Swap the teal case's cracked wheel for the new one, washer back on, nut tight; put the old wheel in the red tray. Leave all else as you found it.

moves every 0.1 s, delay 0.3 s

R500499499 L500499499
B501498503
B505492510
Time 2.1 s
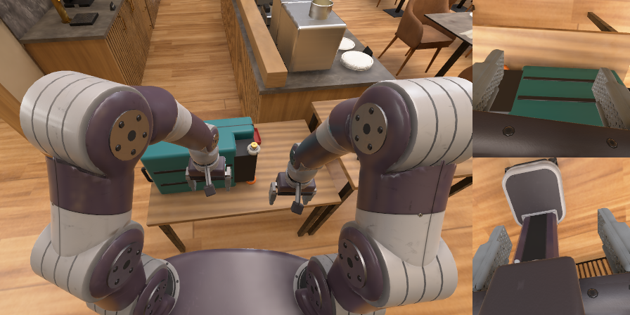C553 R543658328500600501600500501094e547540293 L483650335500600500400500500094e467540292

B510485520
B515477530
B521470540
B526463549
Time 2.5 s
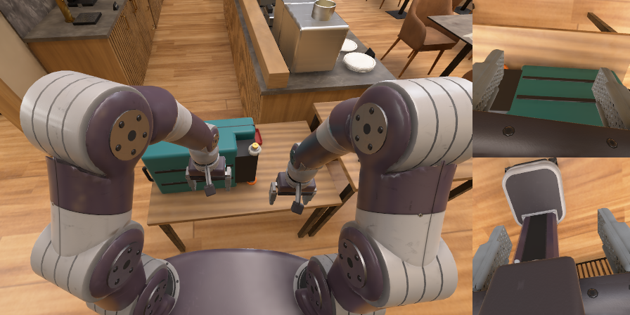C553 R544657328500600501600500501094e548540293 L484650335501600501400501500094e467540293

B530457557
B533452565
B537448571
B540445575
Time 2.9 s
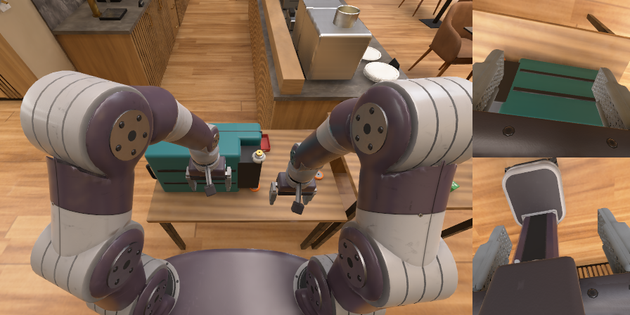C553 R543657328500600501600500501094e546540291 L483650335500600501400500500094e466540293

B542443577
B543442579
B543442580
B542442580
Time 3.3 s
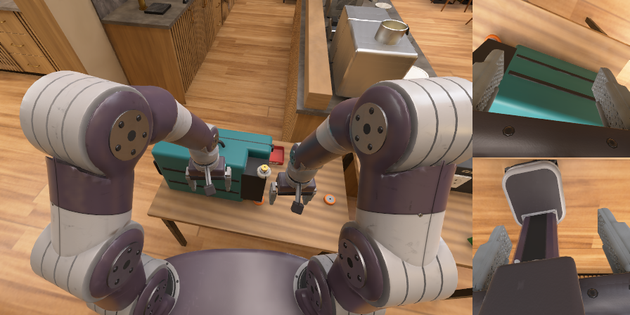C553 R543657328500600501600500501094e545540290 L483650335500600501400500500094e465540292

B541444577
B539446573
B536450567
B532455561
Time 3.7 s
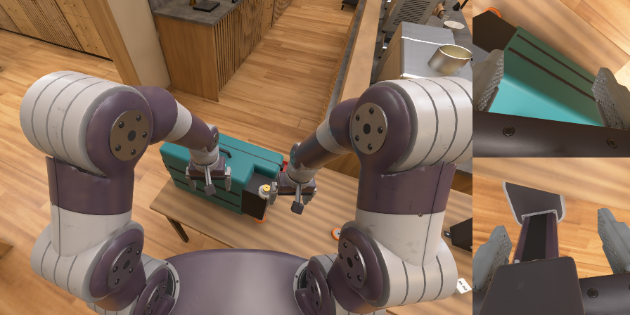C553 R543658328500600501600500501094e544540289 L483650335500600500400500500094e464540292

B528461554
B523466545
B518473536
B513480526
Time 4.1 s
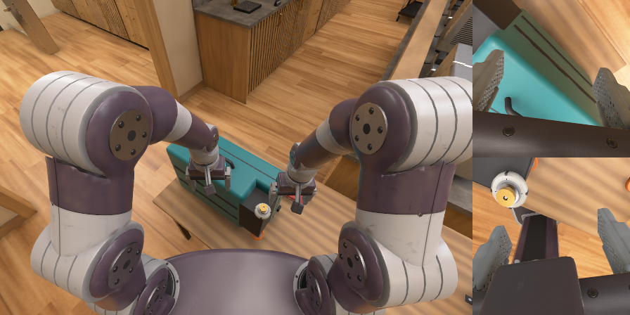C553 R542658328500600500600500501094e544540290 L483650335500600500400500500094e464540291

B508488516
hold
hold
hold
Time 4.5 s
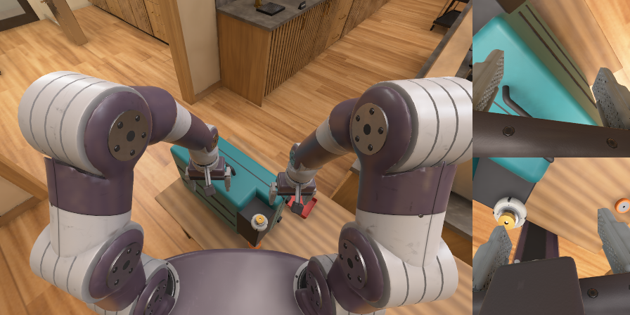C553 R542658327500600501600500501094e545540291 L483650334500600500400500500094e465540291

hold
hold
hold
hold
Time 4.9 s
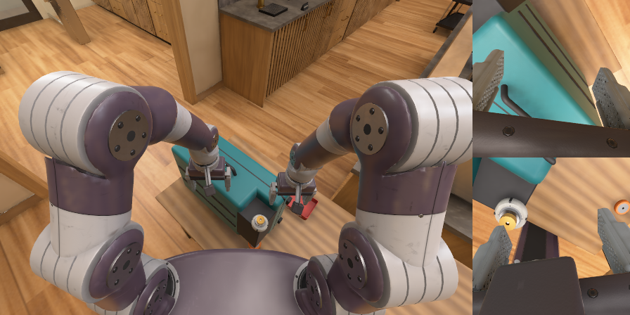C553 R543657328500600501600500501094e547540293 L483650335500600500400500500094e467540293

hold
hold
R507501500 L504502497500502500497
R517503503 L511505495500505500490
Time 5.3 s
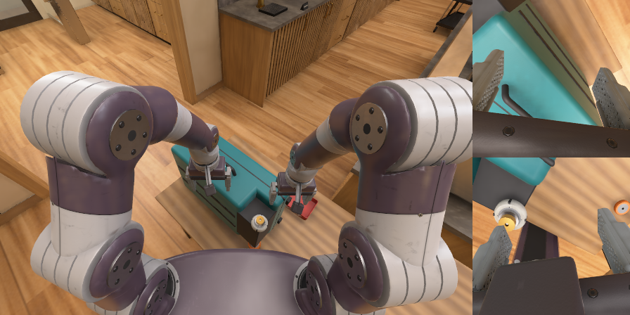C553 R543658328500600501600500501094e547540292 L483650335500600500400500500094e466540292

R530506506 L519509492500509500500
R540508509 L526512490500513500491
R548510510 L531515488500516500500
R552510511 L535517486500517500491
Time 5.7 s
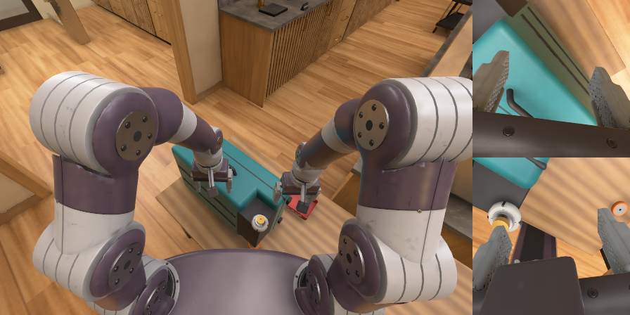C553 R548659329500600500600500501094e549541294 L486651334500600500400500505084e468540293

R550510510500500499500 L536519485500518499500
R544509509 L536519485500518499490
R533506506 L535518485500518499500
R522503504 L535517486500518499494
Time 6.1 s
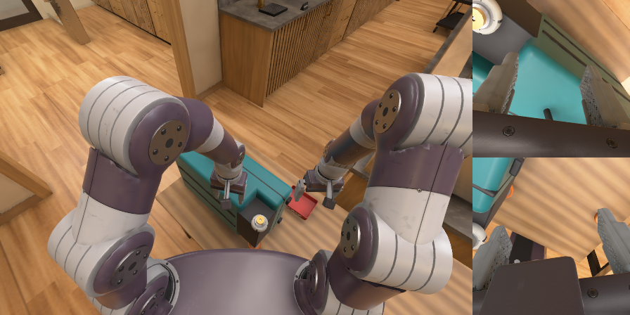C553 R567663333499600500600501501094e558544300 L499658329499600500404499527066e476544295

R510501501 L531516487500516499500
L526514488500514499497
R499499499 L519510491500510499500
L513506494500507499500
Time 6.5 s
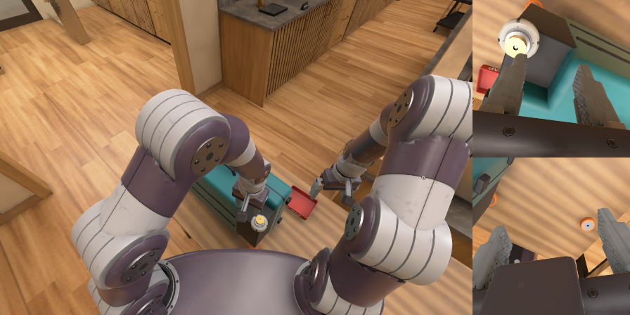C553 R580666336499600500600501501094e566548304 L514666324499600500414499550050e486549297

L506503497
hold
hold
hold
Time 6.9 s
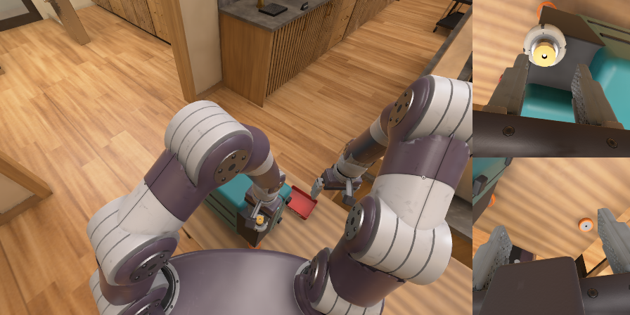C553 R580666336500600500600500501094e566548304 L522670321499600501421499561047e494553297

hold
L499499498
R498498498 L498498498
hold
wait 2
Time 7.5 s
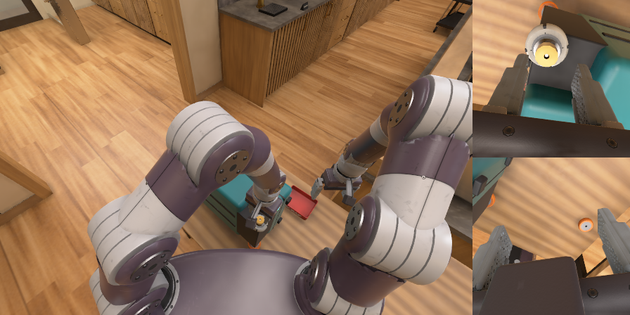C553 R580666336500600500600500501094e566548304 L522670321500600500421500561047e494554297

hold
L500501499500503500500
L500502498500506500497
L500504498499509500500
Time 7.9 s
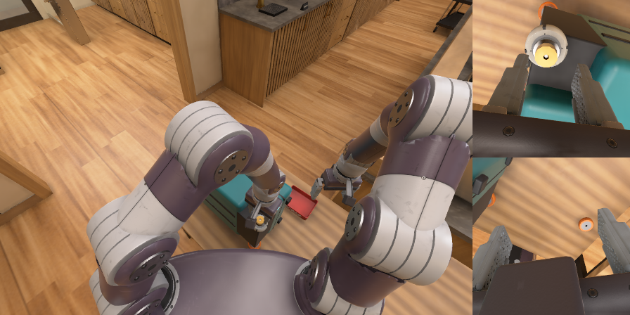C553 R580665336500600500600500501094e566548304 L522670321500600500421500561047e494553297

L500506498499512499497
L500508498500515499500
L501509498500516500496
L501512497500514500500
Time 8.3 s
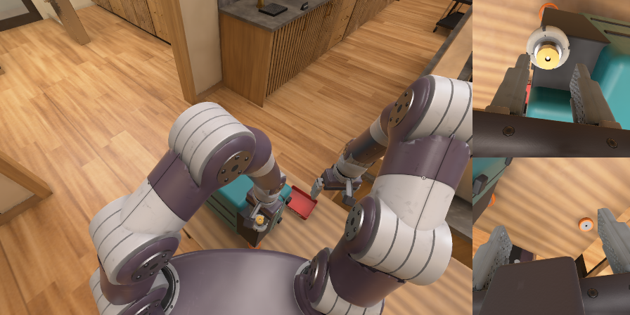C553 R580665336500600500600500501094e566548304 L522671320500600500428500569041e495554297

L500514498500511500500
L499514498500507500500
L499513499
L499508499
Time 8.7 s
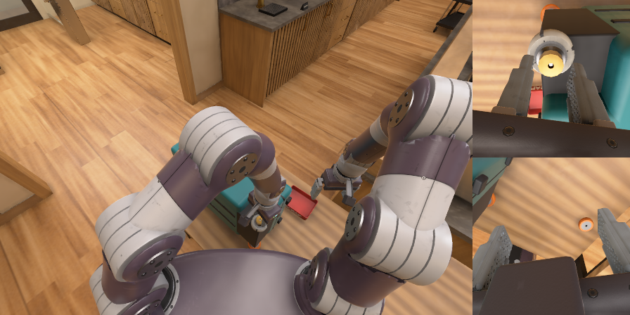C553 R580665336500600500600500501094e566548304 L523676320500600499444500583037e497557299

L499503499501499499497
hold
hold
L499499499500500500466
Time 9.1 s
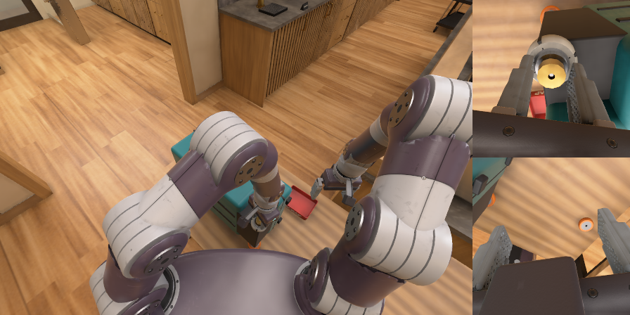C553 R580665336500600500600500501094e566548303 L523681320500600499447500585037e499561300

hold
L499499499
hold
hold
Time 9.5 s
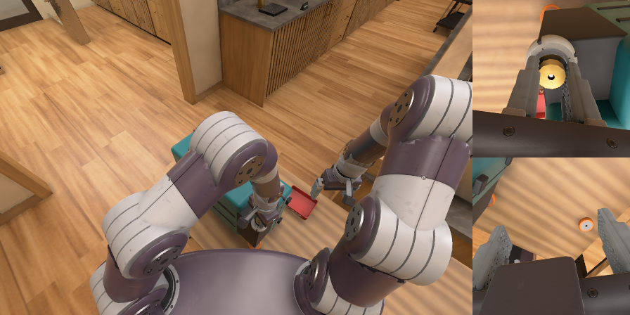C553 R580665336500600500600500501094e566548304 L523681320500600500447500585026e500561300

L499499499500496500500
L499499499500490500500
L499499499500482500500
L499499499500474500500
L499499499500462500500
L499499499500451500500
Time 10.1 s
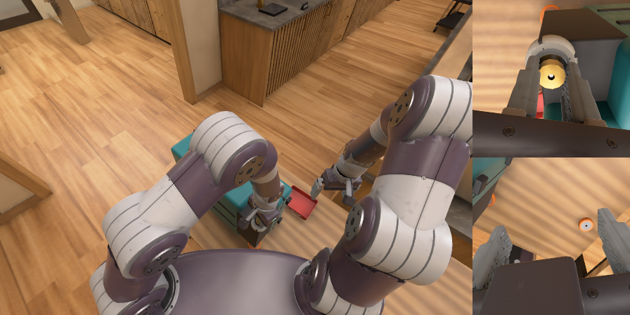C553 R580665336500600500600500501094e566548304 L523681320500600500442500582026e499561300

L499499499500447500500
L499499499501446500500
L499499499501446500500
L499499499500446500500
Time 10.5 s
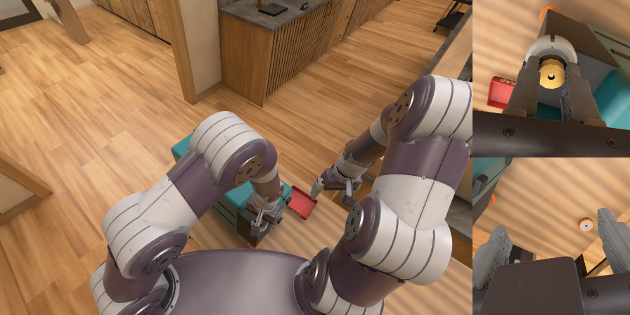C553 R580665336500600500600500501094e566548304 L523681320500600500409500542026e499561301

L499499499500447500500
L499499499500447500500
L499499499500446500500
L500499499500446501500
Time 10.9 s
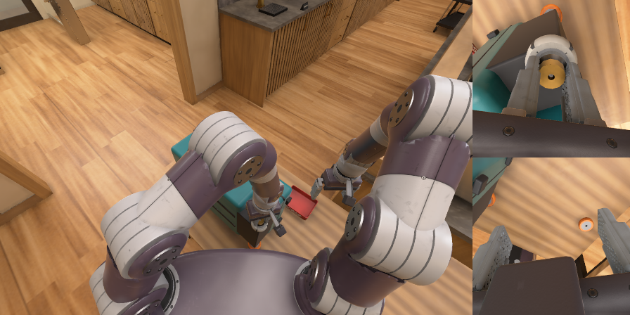C553 R580665336500600500600500501094e566548304 L523681320501600500406500466026e499561300

L500499499500447501500
L500499499500447500500
L500499499501446500500
L500499499501449500500
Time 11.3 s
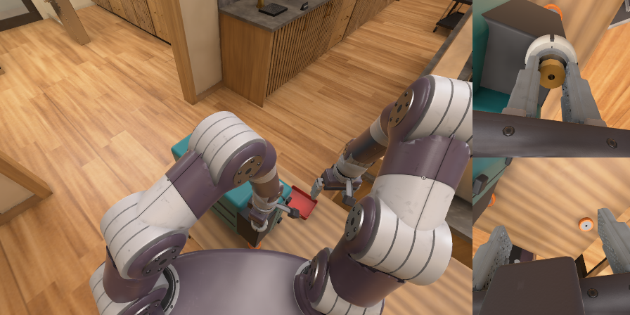C553 R580665336500600500600500501094e566548304 L523681320500600500456500410026e499561300

L500499499500468500500
L500499499500488500500
hold
hold
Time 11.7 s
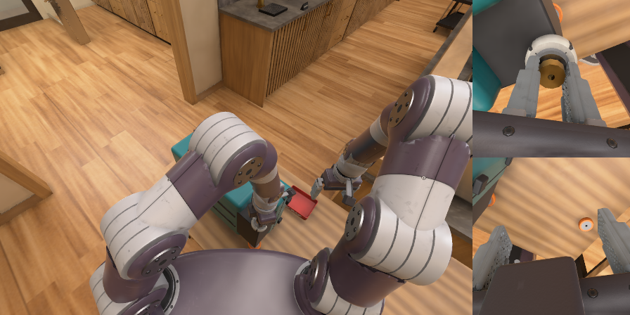C553 R580665336500600500600500501094e566548304 L523681320500600500530500405026e499561300

L500499499500500500510
L500499499500500500509
L499499499
hold
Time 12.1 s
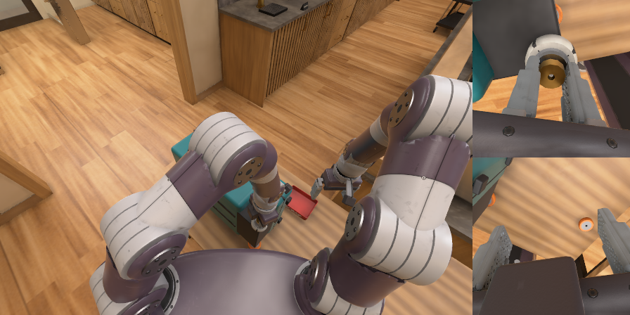C553 R580665336500600500600500501094e566548304 L523681320500600500541500409026e499561300

L498499499500504500500
L498499499500523500500
L499499499500544500500
L499500499500555499500
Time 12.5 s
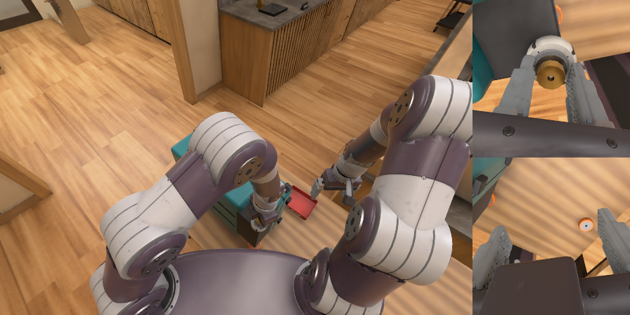C553 R580666336500600500600500501094e566548304 L523681320500600500540500408035e499561300

L499500499500557499500
L499499499500557500500
L499499499500557500500
L499499499500557500500
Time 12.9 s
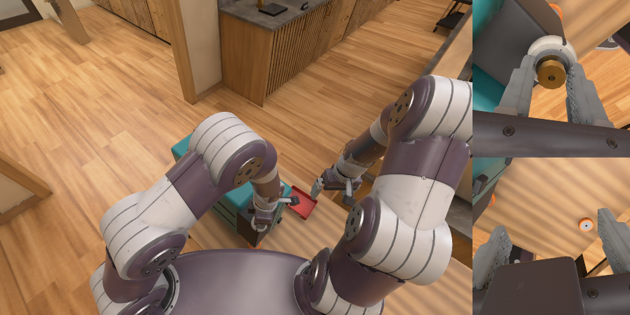C553 R580665336500600500600500501094e566548304 L523681320500600500479500402035e499561300

L499499499500556500500
L499499499499556500500
L499499499499557500500
L499499499500557499500
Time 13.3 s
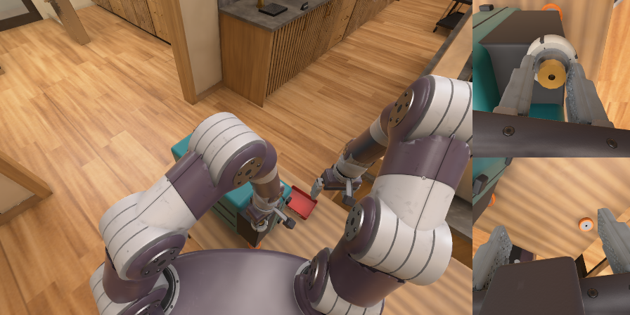C553 R580665336500600500600500501094e566548304 L523681320500600500414500449035e499561300

L499499499500557499500
L499499499500557500500
L499499499500557500500
L499500499500557500500
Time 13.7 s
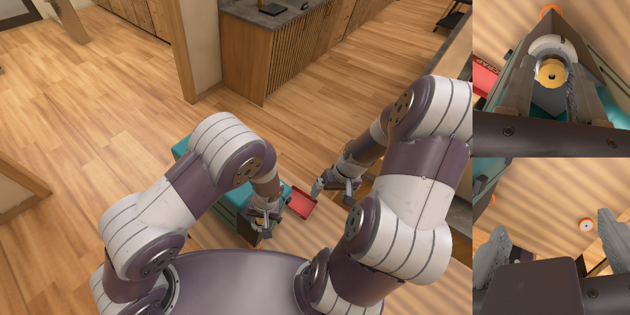C553 R580665336500600500600500501094e566548304 L523681320501600500404501528035e499561300

L499500499500556500500
L498499499500557500500
L499499499500557500500
L499499499500557500500
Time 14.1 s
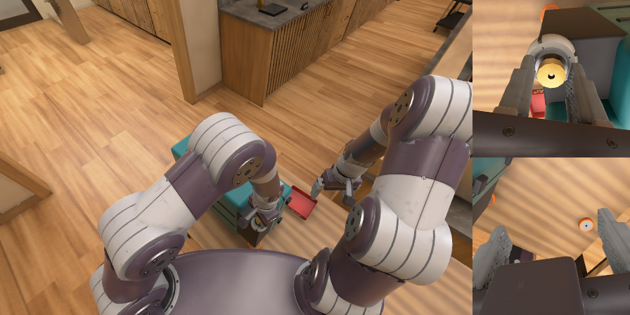C553 R580665336500600500600500501094e566548304 L523681320500600500455500589035e499561300

Re500500499 L499499499500556500500e503499502
L499499499500557500500
L499500499500557500500
L499500499500557500500
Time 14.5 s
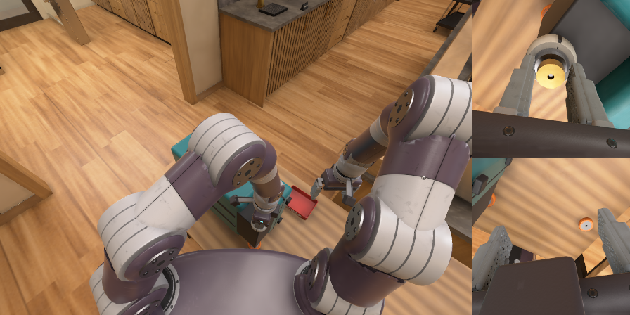C553 R580665336500600500600500501094e566548304 L523681320500600500535500594035e499561300

L499499499500556499500
L499498499500556499500
L498499499500557500500
L499499499500557500500
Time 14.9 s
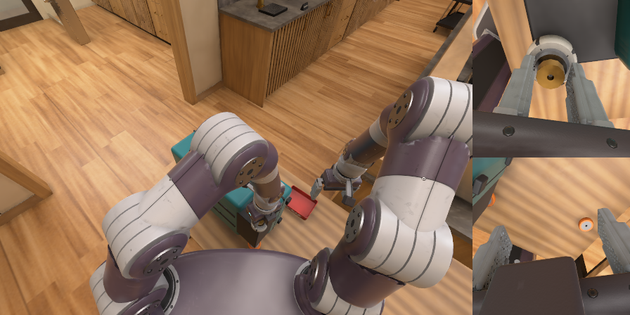C553 R580666336500600500600500501094e566548303 L523681320499600500592501538035e500561300

L499500499500553500500
L499499499500534500500
hold
L499499499500502499500
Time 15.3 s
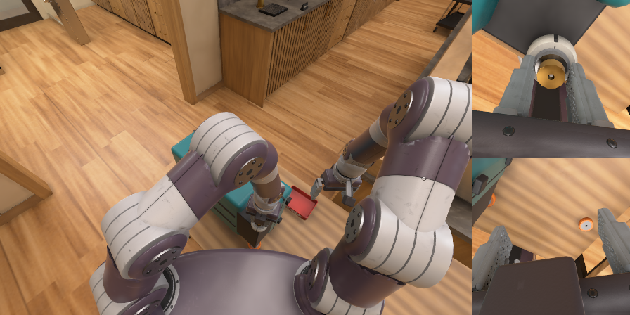C553 R580666336500600500600500501094e566548303 L523681320500600500591501459035e500561300

L499500499500500499465
hold
hold
hold
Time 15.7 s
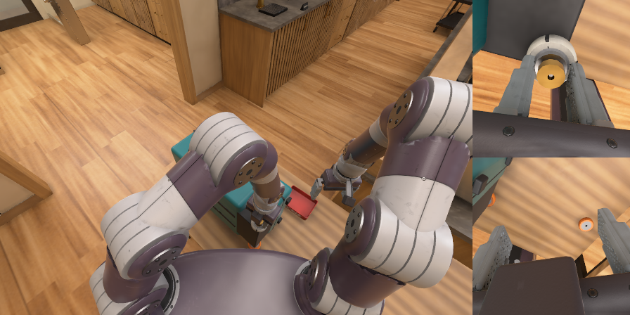C553 R580666336500600500600500501094e566548303 L523681320500600500581500441035e499561300

L499499499500496500500
L499499499500477500500
L499499499500456500500
L499499499500445500500
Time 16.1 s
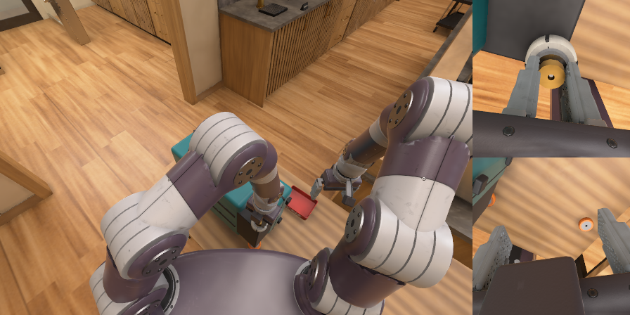C553 R580666336500600500600500501094e566548303 L523681320500600500581500441026e499561300

L499499499500443501500
L499499499500443501500
L499499499500444500500
L499499499500444500500
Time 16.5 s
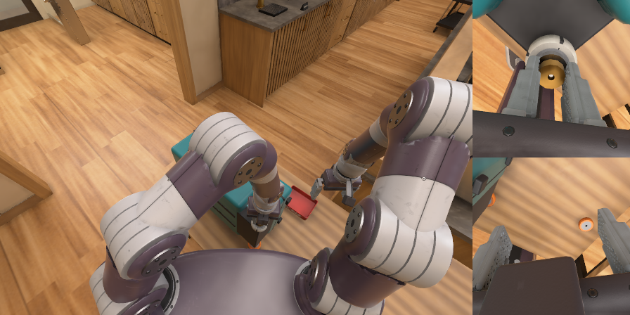C553 R580666336500600500600500501094e566548304 L523681320500600500600500499026e499561300

L499499499500443501500
L499499499500443501500
L499499499500443501500
L499499499500443500500
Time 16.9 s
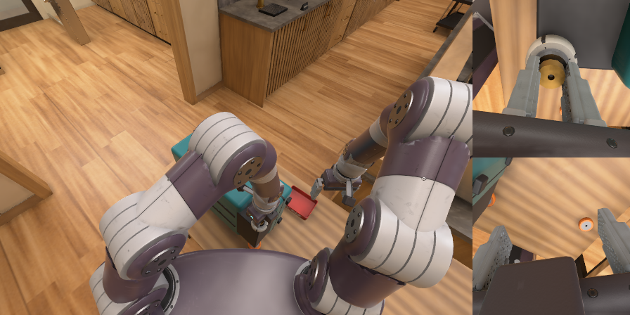C553 R580666336500600500600500501094e566548303 L523681320500600500569500572026e499561300

L499499499500443500500
L500499499500443500500
L500499499500443500500
L500499499500443500500
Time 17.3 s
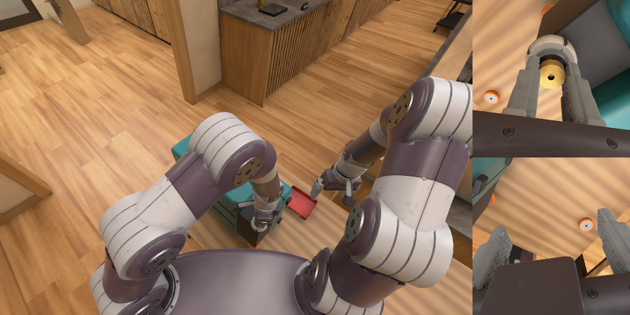C553 R580666336500600500600500501094e566548304 L523681320500600500493500600026e499561300

L500499499500443501500
L499499499500443501500
L499499499501443500500
L499499499501443500500
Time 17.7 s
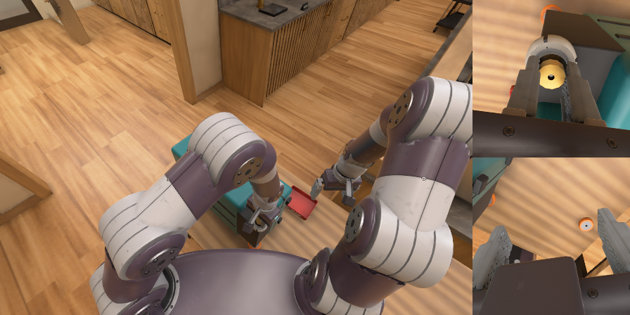C553 R580666336500600500600500501094e566548304 L523681320500600500422501563026e499561300

L499499499501444500500
L499499499500444500500
L499499499500443500500
L499499499501443500500
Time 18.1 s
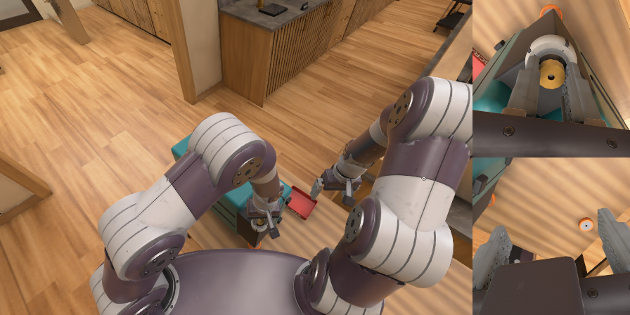C553 R580666336500600500600500501094e566548304 L523681320500600500401500486026e499561300

L499499499500443501500
L499499499500443501500
L499499499500443500500
L499499499501443500500
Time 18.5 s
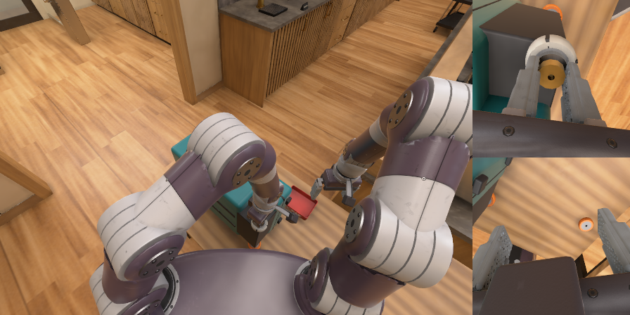C553 R580666336500600500600500501094e566548303 L523681320501600500443500418026e499561300

L499499499501447501500
L499499499500466500500
L499499499500487500500
hold
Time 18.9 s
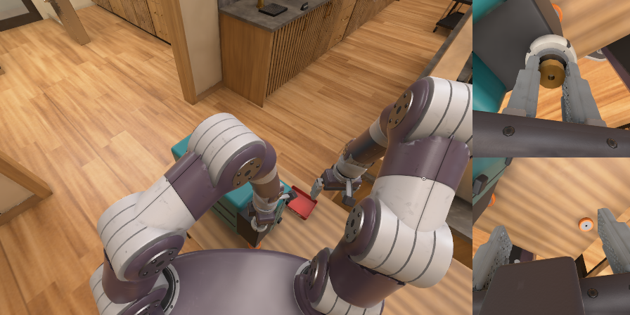C553 R580666336500600500600500501094e566548303 L523681320500600500521500402026e499561300

hold
L499499499500500500510
L499499499500500500509
hold
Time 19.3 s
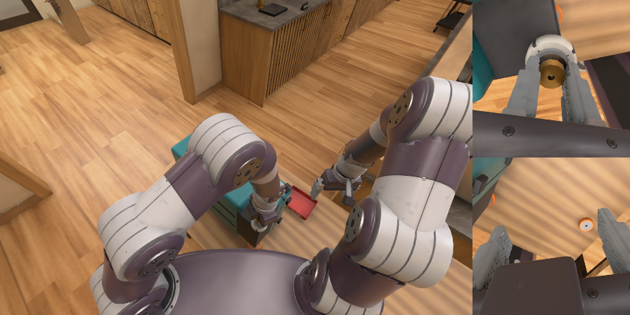C553 R580666336500600500600500501094e566548303 L523681320500600500540500409026e499561300

hold
L499500499500504500500
L499499499500523500500
L499499499500543500500
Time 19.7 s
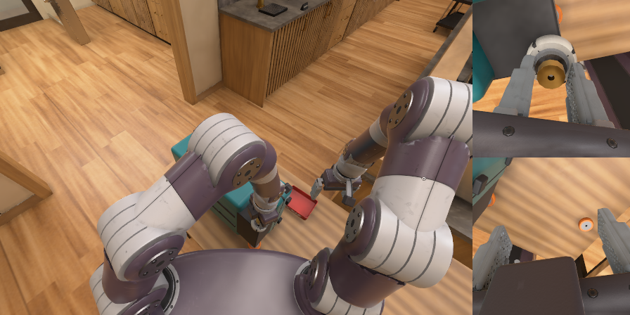C553 R580666336500600500600500501094e566548303 L523681320500600500540500409035e499561300

L499499499500554499500
L499500499500557499500
L499499499500557500500
Re500500499 L499499499500557500500e503498502
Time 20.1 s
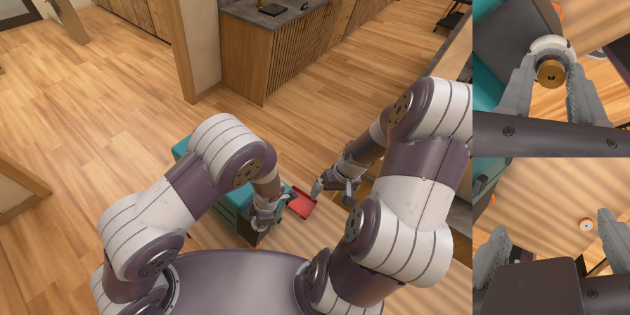C553 R580666336500600500600500501094e566548303 L523681320500600500500500400035e499561300

L499499499500557500500
L499500499499557500500
L499500499499557500500
R499498499 L498499499500556499500
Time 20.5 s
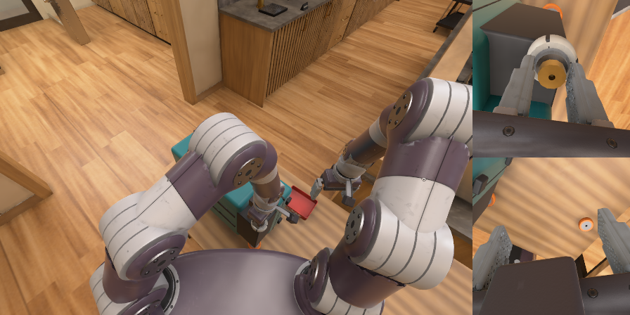C553 R580666336500600500600500501094e566549303 L523681320500600500427500432035e499561300

L498499499500556499500
L499499499500557500500
L499499499500557500500
L499499499500557500500
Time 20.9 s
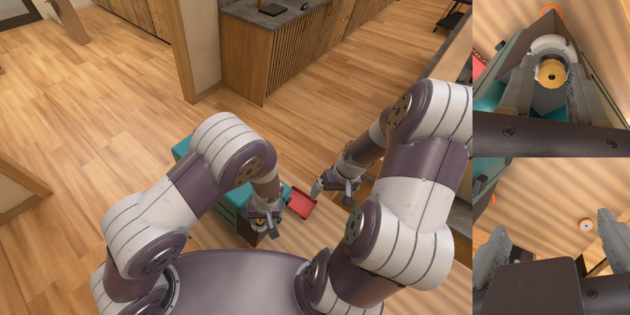C553 R580666336500600500600500501094e566549303 L523681320501600500400501507035e499561300

L499500499500557500500
L499500499500557500500
L499499499500556500500
L499499499500556500500
